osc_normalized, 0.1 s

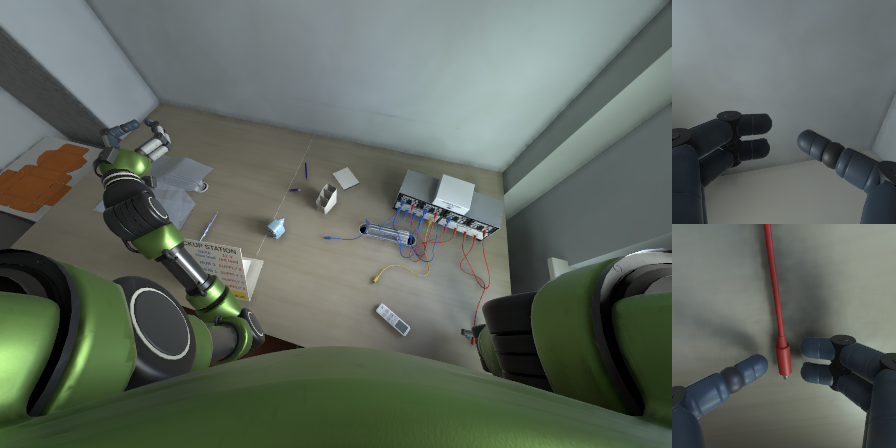R 107 -565 757, -7 3 -100, -38 -93 0, 25, tips 0 -21 129, 12 21 131, -12 20 131. L 540 432 1454, 99 -9 13, 8 99 11, 20, tips 0 19 129, 12 -18 131, -12 -18 131. Base. Head 0 62. Camera 96 -2 1795, 47 0 -88, 0 -100 0

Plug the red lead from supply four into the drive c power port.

[-0.001, 0.000, -0.010, 0.000, 0.000, 0.000, 0.61, 0.000, 0.000, 0.000, 0.000, 0.000, 0.000, 0.000, 0.000, 0.000, 0.000, 0.000, 0.000, 0.000, 0.000, 0.000, 0.68, 0.000, 0.000, 0.000, 0.000, 0.000, 0.000, 0.000, 0.000, 0.000, 0.000, 0.000, 0.000, 0.000, 0.000]
